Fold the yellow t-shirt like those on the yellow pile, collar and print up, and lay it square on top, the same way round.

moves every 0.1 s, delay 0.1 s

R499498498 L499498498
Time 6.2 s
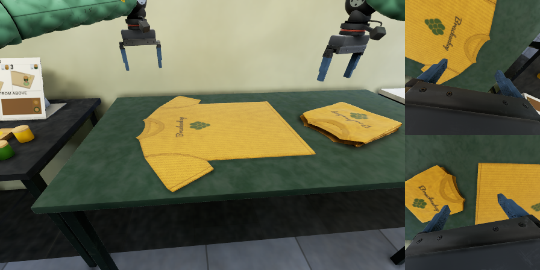C534 R612547409500600500406500467110e671501296 L445545434500600500406500467110e383509324 E481533

R498498498 L498498498
R497498498 L496498497 B501499499
R494498498 L493499495 B501497498
R491498499500499500500 L490499494500499500500 B501496496
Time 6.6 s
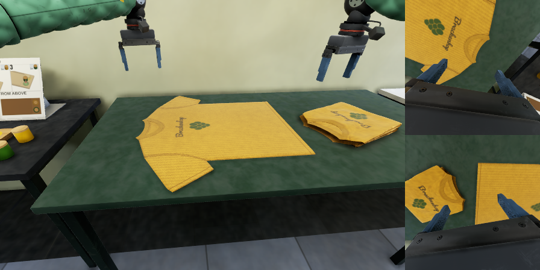C534 R612547409500600500406500467110e671501296 L444545434500600500406500467110e383509324 E481533

R489498498 L488499493 B502495495
R486498497500499500500 L486498491500499500500 B503493494
R483499498500498500500 L482498490500498500500 B503492493
R482499499 L480498489 B503491492
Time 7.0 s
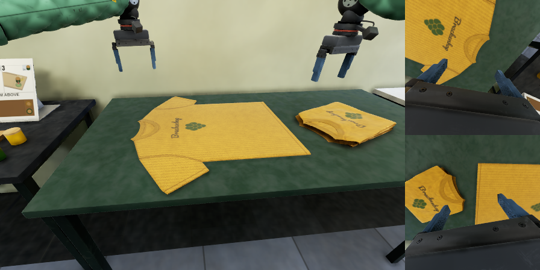C534 R606547409500600500406500465110e669499298 L438545431500600500406500466110e378509321 E481533

R480498497501498500500 L479498487500498500500 B504490492
R478497496 L476498486 B504489491
R475498497500498500500 L474499484500498500500 B505488490
R474498497500498500500 L472499483500498500500 B505487489
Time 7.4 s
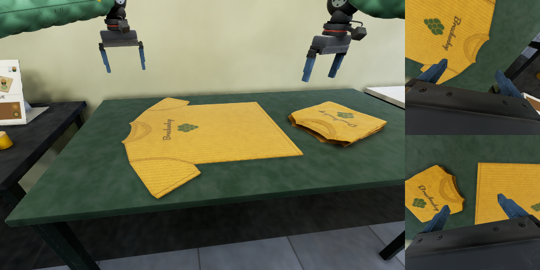C534 R598547408500600501407501463110e666496300 L429545426500600500407500463110e369509315 E481533

R473498497500497500500 L471499483500497500500e482502487 B505486488
R471498496500497500500 L470499481500497500500e481502486 B505485487
R470498495500497501500 L470497480500498500500e480503484 B506485487
R469498495 L468498479500498499500e480505485 B506485487
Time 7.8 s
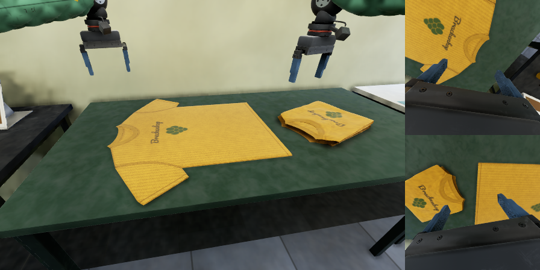C534 R586547407500600500409500459110e661490304 L417545419499600500409500459110e359509307 E481533

R468498495500498500500 L466499479500497499500 B506484487
R469499495500497500500 L467499479500497500500 B506484486
R469498494500497500500 L469498478500497500500 B506484486
R469498494500497500500 L470498478500497500500 B506484487
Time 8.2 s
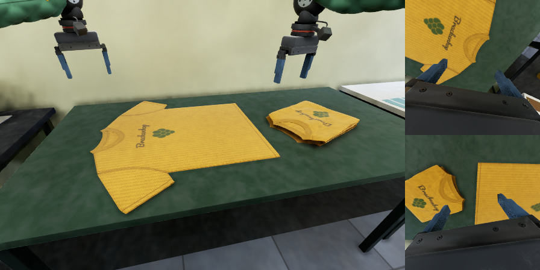C534 R573547406500600500410500456110e655484308 L403545410500600500410500456110e348510297 E481533

R469498493500497500500 L469498477500497500500e483504482 B505484487
R469498493500497501500 L468498477500497500500e483504481 B505485486
R471498493500497501500 L470498477e485503483 B506485487
R471498493 L471499478499498500500e486505484 B506485487
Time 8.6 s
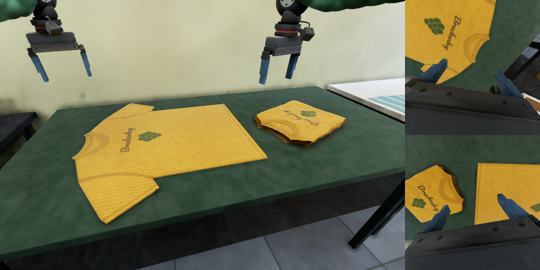C534 R560547403500600500412500452110e648479312 L390544401500600501412500452110e339511286 E481533

R472499494500498500500 L472500480499497500500 B505486488
R473499494501497500500 L474499480500497500500 B505487488
R475498493 L475498480 B505487489
R477497493500498500500 L478498481500498500500 B505488490
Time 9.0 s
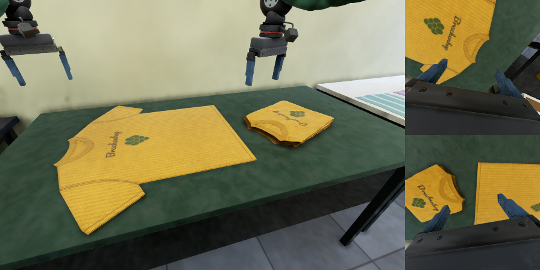C534 R548547401500600501414501449110e641474316 L379545393500600500414500449110e332513277 E481533

R480498494 L481498483 B504489491
R481498495500498500500 L482498485500498500500 B503490492
R484499494 L485499486e495502491 B503492493
R487499494500499500500 L486498487500499500500 B503493494
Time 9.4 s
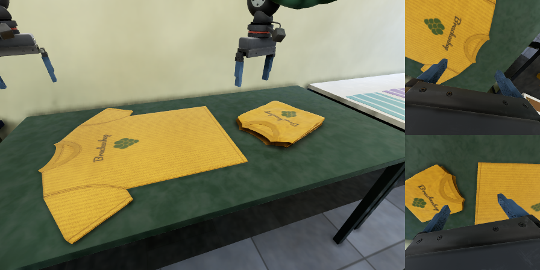C534 R540547399500600500416500447110e636470318 L371545386500600500415500447110e327515270 E481533

R488498496500499500500 L488499490500499500500 B502494495
R491498497 L491500493 B502496496
R494498497 L494499494500499500500 B502497497
R496498498 L497499496
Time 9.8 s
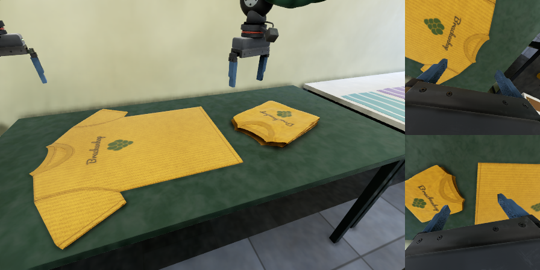C534 R536547398500600500416500446110e633468320 L367545383500600500416500446110e325515265 E481533

L499499497
hold
hold
hold
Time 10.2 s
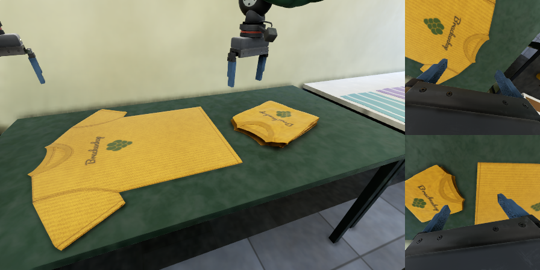C534 R535547398500600500416500446110e633468320 L366545382500600500416500445110e325515265 E481533

hold
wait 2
R500499498e494496508 L500499498e501499505
Re494493509 Le500496505
R500499499e495491511 Le500495505
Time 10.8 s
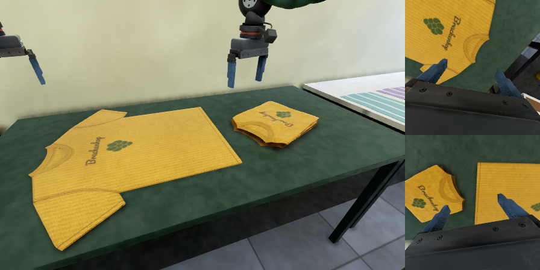C534 R535548398500600500416500446110e633469320 L366546382500600500416500445110e325516265 E481533

Re495490512 L500500499e500494506
Re494488512 Le499492505
Re494486512 Le499491505
Re494485512 Le499490505
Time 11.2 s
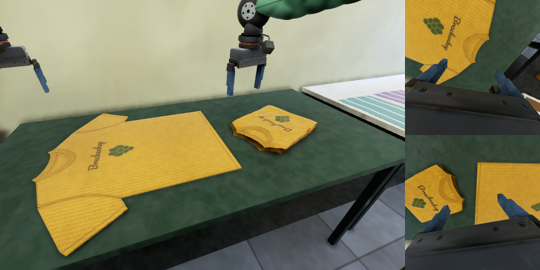C534 R535555398500600500416500446110e633471322 L366553382500600500416500445110e324519264 E481533

Re494485513 Le499490505
Re494485513 Le499490506
Re493485513 Le500490506
Re493486513 Le500490506
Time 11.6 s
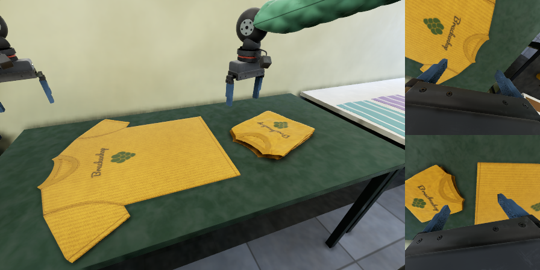C534 R535563398500600500416500446110e633473325 L366561382500600500416500445110e323523264 E481533

Re493486513 Le500490506
Re493486513 Le500490506
Re493487513 Le500491506
Re493489512 L500497499e500493506
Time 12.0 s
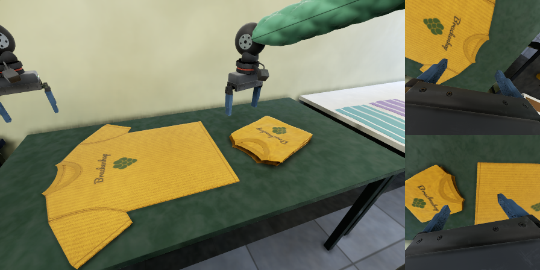C534 R535572398500600500416500446110e633474327 L366570382500600500416500445110e322525264 E481533

R501498498e493491511 Le501494506
Re493495510
hold
hold
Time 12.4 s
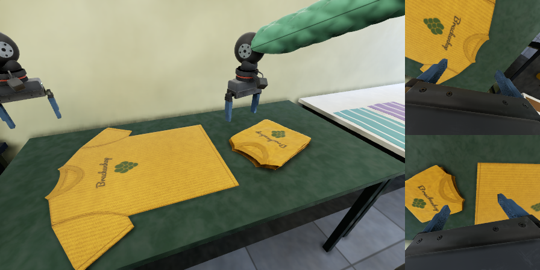C534 R535577398500600500416500446110e632475329 L366575382500600500416500445110e321527263 E481533

hold
hold
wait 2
E510501
E534504
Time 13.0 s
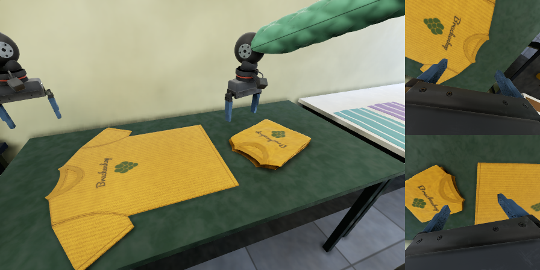C534 R535576398500600500416500446110e632475329 L366574382500600500416500445110e321527264 E481533

E560507
E574509
R500498499 E564508
hold
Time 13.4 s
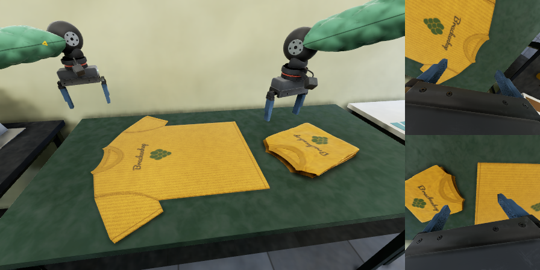C536 R574576385500600500406500467110e652474296 L406574410500600500406500466110e334526305 E494535

hold
hold
hold
hold
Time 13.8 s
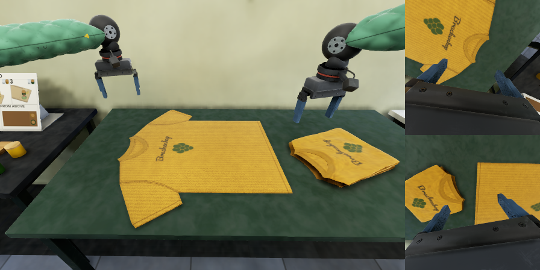C536 R588575378500600500403500476110e657474281 L423574418500600500403500476110e342526320 E500536

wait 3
R501498499
R502498499
R504498499501500501500
R506497498e500501503
R507497498501501501500e500500502
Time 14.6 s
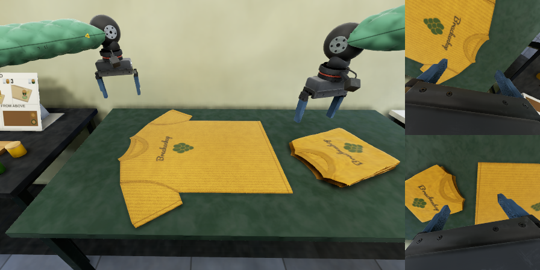C536 R589575378500600501403500476110e659475280 L424574418500600500403500476110e342526320 E500536

R508496498501501501500e501501502
R510497498501501501500e502503500
R512496498502501502500e503503498
R513496498502501502500e505504496
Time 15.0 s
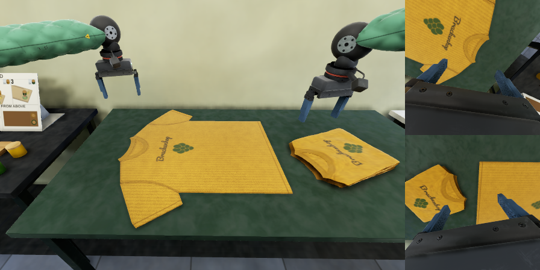C536 R593575377498600502403499477110e660475277 L423574418500600500403500476110e342526321 E500535

R514495498502501502500e505504496
R515495498502501502500e506505495
R516496497503501503500e507506493
R517496497503501503500e508506492
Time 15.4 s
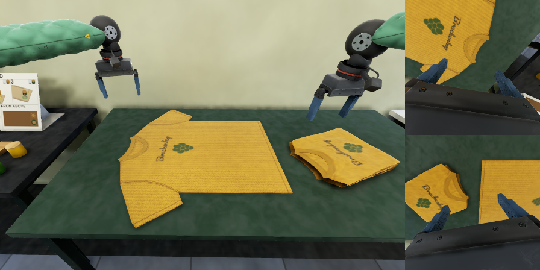C536 R599573377495600505402496479110e664477271 L423574418500600500403500476110e342526321 E500536

R518496497503501503500e508507492
R519496497503501503500e509508490
R519498496503501504500e510510489
R519498495504501504500e510510489
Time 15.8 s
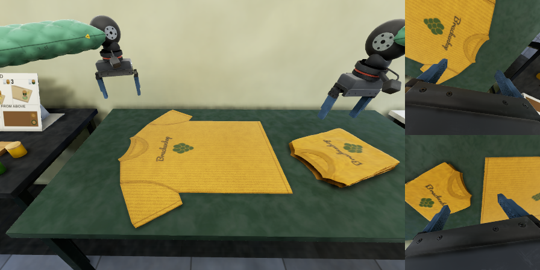C536 R607573376490599510402492480110e669481263 L423574418500600500403500476110e342526321 E500536

R520498495504501504500e511512488
R520499495504501505500e511513488
R519500495504501505500e511515488
R518501495504501505500e511516488
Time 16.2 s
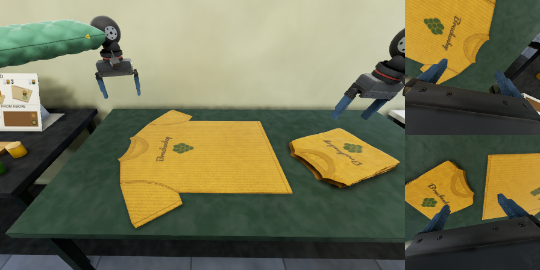C536 R615573375483597515403486481110e675486254 L423574418500600500403500476110e342526321 E500536

R518502495505501505500e512518488
R517503496505500505500e512519488
R516504495505500505500e511520490
R514506496505500506500e512523490
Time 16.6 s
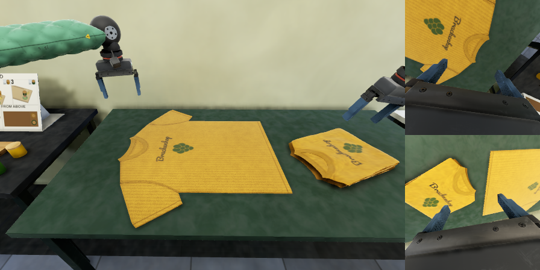C536 R623574374475594522404480480110e681495245 L423574418500600500403500476110e342526321 E500535

R512506497505500506500e512524491
R511508497505499506500e512527492
R509509498506499506500e511527493
R507510499506499507500
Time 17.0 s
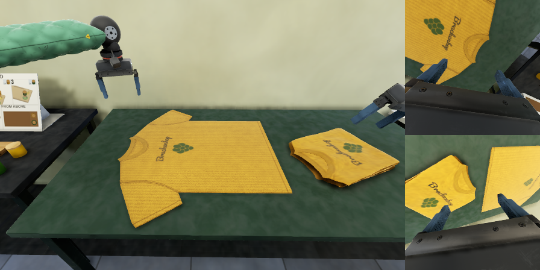C536 R629578373467590529406473478110e686506238 L423574418500600500403500476110e342526321 E500536

R504511499506498507500
R502512501506498506500
R499512502506498506500e510536501
R496513503507497507500e511543501
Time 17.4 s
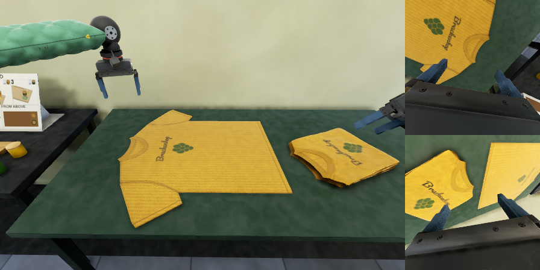C536 R631583374457583536410465473110e691518234 L423574418500600500403500476110e342526321 E500536

R492513505507497507500e510545505
R489513507507496506500e509546508
R486513508507496506500e507546512
R483513509507496506500e506547513
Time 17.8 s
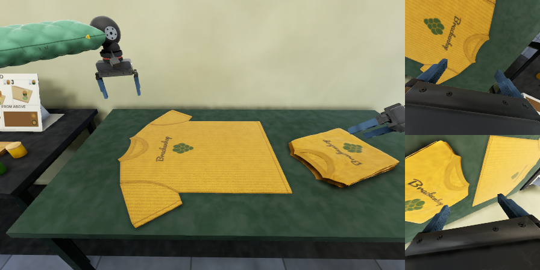C536 R628589376448575541415460465110e694532233 L423574418500600500403500476110e342526321 E500536

R482512510507495506500e505548515
R485513512506495504500e503548519
R491516515504495502500
R496521516502495500500
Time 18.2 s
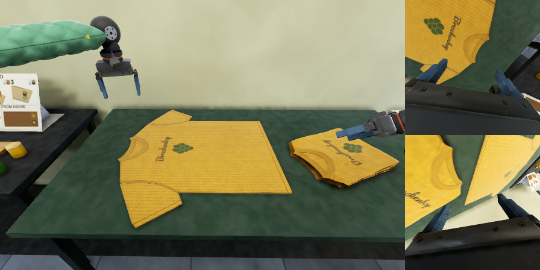C536 R622596381439566544422457455110e696548237 L423574418500600500403500476110e342526321 E500535

R498522518501495499500e498543528
R496522519501494499500e496538531
R492521520502493499500e494534534
R488522521501493498500e492535537
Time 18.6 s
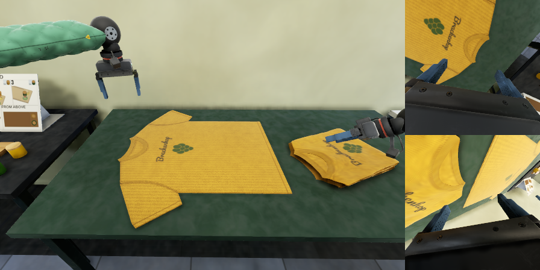C536 R621606389435565540425458448110e695563246 L423574418500600500403500476110e341526321 E500535

R485520522501493497500e491531537
R484519521501492497500e489527539
R482517521501491496500e488523540
R480516522501491496500e486520543
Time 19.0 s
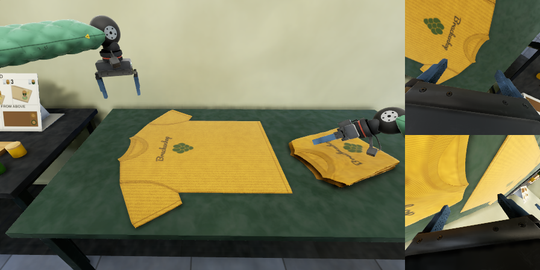C536 R615615399433566534431461439110e692574260 L423574418500600500403500476110e342526321 E500536

R478515522501491496500e485517543
R478512521502491495500e484513542
R477510521502491494500e483511542
R476508522501491494500e482507543
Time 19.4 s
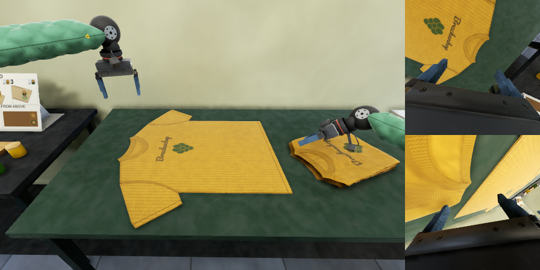C536 R606622408433570525438466429110e687579275 L423574418500600500403500476110e342526320 E500536

R475507522501491494500e480504545
R476505521502490494500e480501542
R477503520502490493500e479497542
R477501519502491492500e478495542
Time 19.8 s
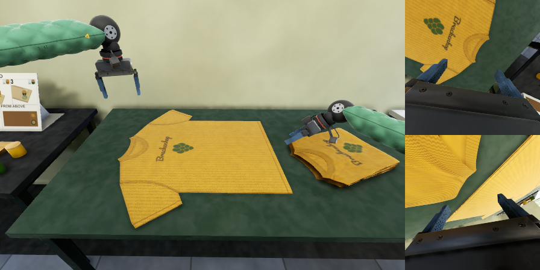C536 R596626418436575518446473420110e680580291 L423574418500600500403500476110e342526320 E500536

R477499519502491492500e477494541
R480500518501491492500e477493538
R481499517501491492500e476491538
R483499516501491492500e476489536
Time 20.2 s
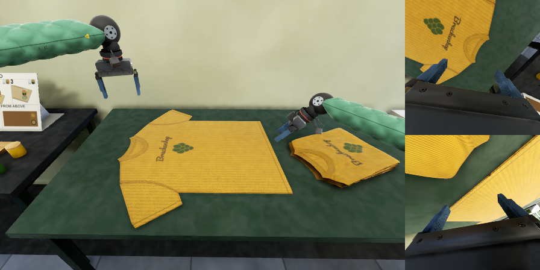C536 R587627427443582511455480413110e673576306 L423574418500600500403500476110e342526320 E500536

R484497516502491491500e475487536
R485495516502491491500e475486534
R487494515501492491500e474485533
R489493514501493491500e475485530
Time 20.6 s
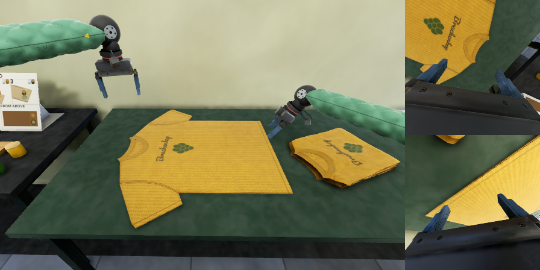C536 R581627434453588505465487407110e665569318 L423574417500600500403500476110e342526320 E500536

R490493514502493491500e476484527
R493495512501492491500e476485525
R494495510501492491500e475484526
R496496509501493491500e477484522
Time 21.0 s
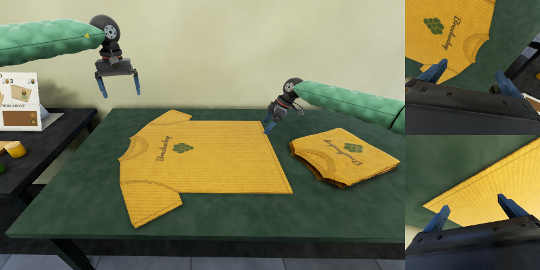C536 R577625440464593502475492403110e657562327 L423574417500600500403500476110e342526320 E500536

R497495509501493491500e477486522
R499493509501493491500e476485521
R500494508501494491500e478487518
R500492508501494492500e477487519
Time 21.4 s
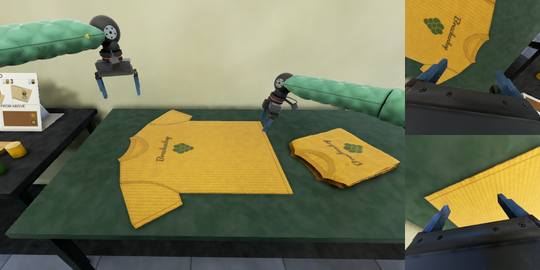C536 R576624444476597500485496401110e650554334 L424574417500600500403500476110e342526320 E500536

R501492507501495492500e479488516
R502492506501495493500e480489515
R502491506501496494500e481491514
R502491505500497494500e482492512
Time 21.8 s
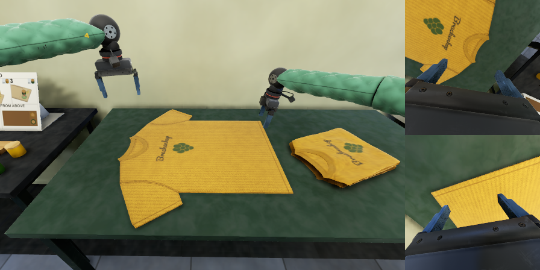C536 R576621448488599499493499400110e645546338 L424574417500600500403500476110e342526319 E500536

R502492505500497495500e482493512
R502493504501497496500e484494511
R503493503501497496500
R502493502500498496500
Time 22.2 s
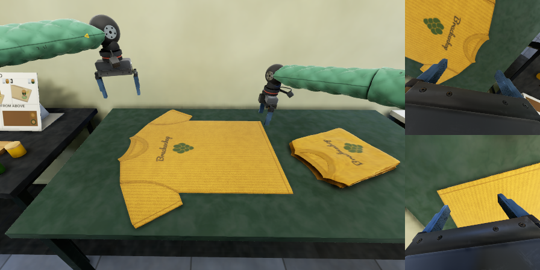C536 R577618450495600500497499400110e641541340 L424574417500600500403500476110e342526319 E500536

R502495502500499497500
R502495501500499498500
R502496500
hold
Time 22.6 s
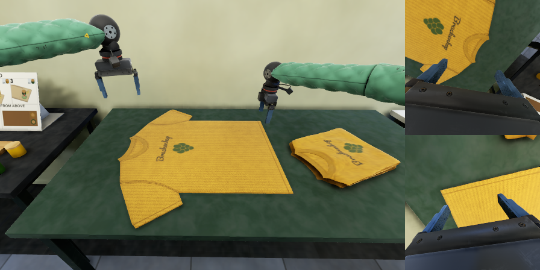C536 R578616452500600500499500400110e639539341 L424574417500600500403500476110e342526319 E500536

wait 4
R501497498
hold
hold
hold
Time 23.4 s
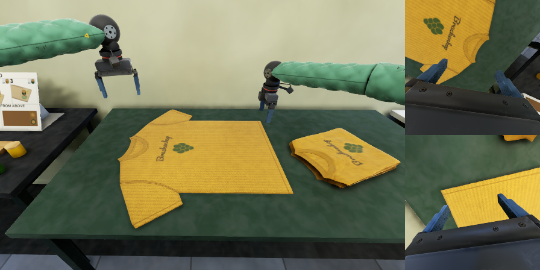C536 R578616451500600500500500400110e639539341 L424574417500600500403500476110e342526319 E500536

R500500499501500500460 L501499505500497500460
R500502499501500500460 L501499511500493500460
R501504499500500500460 L501500514500491500460
R501504499500500500460e490505508 L500500516500490500477
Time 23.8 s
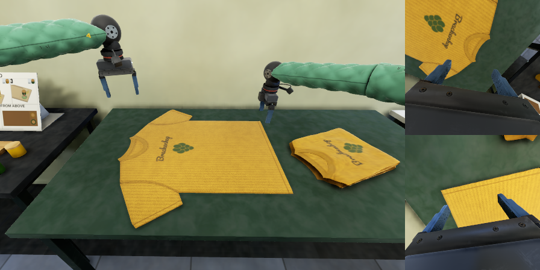C536 R578616452500600500500500400106e639539341 L424574420500600500404500471082e344526321 E500536

R500504499500500500475 L501502517500489500500
R500504498 L501503518501487500500
R500506498 L500505519501486500500
R500506499 L501507520500486500500
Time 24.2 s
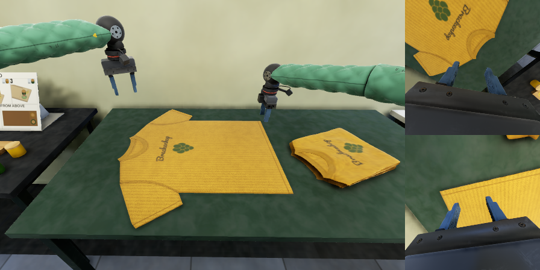C536 R578619451500600500500500400060e639540341 L424575427500600500410500455059e347526325 E500536

R500507499 L501510520500485500500
R501508499 L500512520501484501500
R501507498 L500514518501484501500e519505518
R500507498 L500517518500483500500
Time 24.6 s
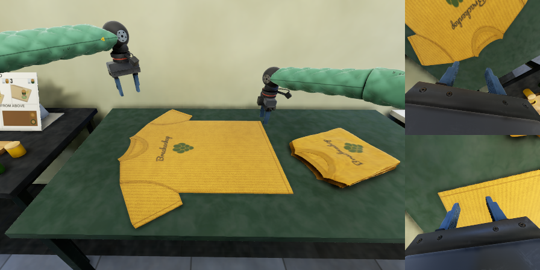C536 R578622451500600500500500400060e639541341 L424580436500600500423500437059e352527330 E500536

R500507499 L501519517500483500500
R500508499 L500522516501483500500
R500508499 L500524515501482500500
R500507499 L501525513501482500500
